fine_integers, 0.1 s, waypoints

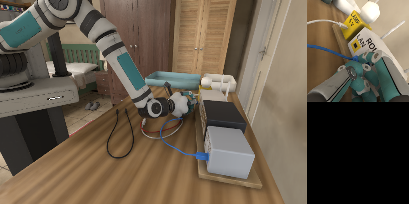R 419 654 887, -4 99 -15, 98 1 -19, 24, tips 0 32 90, 11 -2 143, -3 -11 124, 8 -14 107, -12 -2 144. Base. Camera 833 140 1162, -75 52 -40, 57 82 1
41875,65388,88690,-13851,-11948,-9716,2372,0,3203,8976,1141,-175,14343,-296,-1113,12402,827,-1375,10711,-1175,-174,14360,0,0,0

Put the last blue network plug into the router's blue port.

42104,65584,88187,-14652,-11079,-9253,3084,0,2815,9968,-515,112,13255,-1279,-1779,10817,1237,-1650,9373,599,-111,13281,-32,59,1
